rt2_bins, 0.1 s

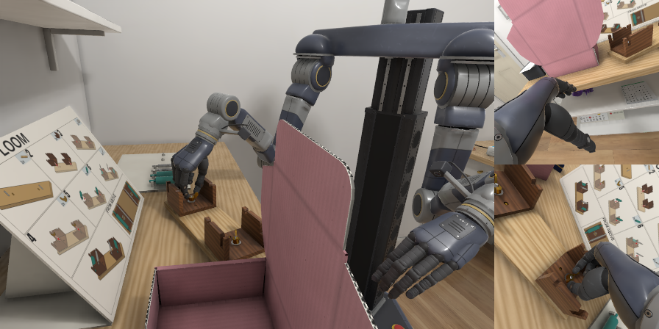R 539 -228 56, -1 -12 -99, 99 12 -3, 7, tips 14 31 125, 15 62 125, 6 43 74, -9 40 66, -21 39 59. L 442 258 48, 18 -31 -93, -95 20 -25, 96, tips 15 12 123, 21 -106 124, 4 -106 125, -13 -107 122, -28 -104 102. Base. Camera 926 368 391, -66 -67 -34, -72 69 3

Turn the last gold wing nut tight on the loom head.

0 128 127 128 128 124 85 239 128 128 128 128 128 128 128 128 128 128 128 128 128 128 128 128 128 128 128 128 128 0 128 128 128 128 128 128 128 128 128 128 128 128 128 128 128 128 128 128
